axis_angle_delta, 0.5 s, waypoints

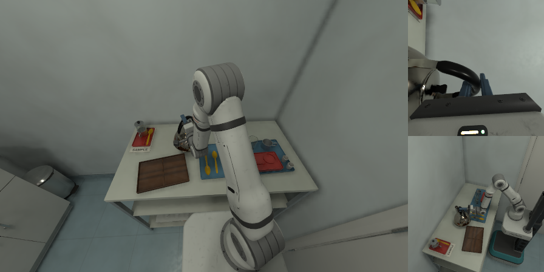R 604 227 1092, 93 37 11, -15 9 99, 18. Base. Camera 5 146 1571, 69 -4 -72, -6 -100 0

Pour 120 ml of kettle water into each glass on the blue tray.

position: -1.4 -7.0 1.7; rotation: 0.18 0.11 -0.98 18.1; gripper: 0.0
base: 0.0 0.0 0.0
